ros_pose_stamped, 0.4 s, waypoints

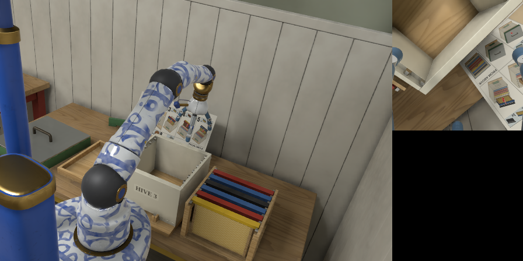R 665 107 1014, 3 11 -99, 92 38 7, 142, tips 0 -82 147, 71 41 147, -71 41 147. Base. Camera -442 -499 1714, 77 41 -49, 53 -84 14
pose: {position: {x: 0.6649, y: 0.1073, z: 1.0135}, orientation: {x: -0.553, y: -0.831, z: -0.054, w: 0.018}}
gripper: {position: 0.1421}
thumb: {thumb_x: 0.0000, thumb_y: -0.0819, thumb_z: 0.1467}
index: {index_x: 0.0708, index_y: 0.0409, index_z: 0.1467}
middle: {middle_x: -0.0708, middle_y: 0.0409, middle_z: 0.1467}
base: {forward: 0.0000, left: 0.0000, turn_left: 0.000}

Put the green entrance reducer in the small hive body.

pose: {position: {x: 0.6801, y: 0.2429, z: 1.0305}, orientation: {x: -0.511, y: -0.854, z: -0.086, w: -0.049}}
thumb: {thumb_x: 0.0000, thumb_y: -0.0818, thumb_z: 0.1467}
index: {index_x: 0.0707, index_y: 0.0408, index_z: 0.1468}
middle: {middle_x: -0.0707, middle_y: 0.0408, middle_z: 0.1468}
base: {forward: 0.0001, left: 0.0006, turn_left: 0.000}
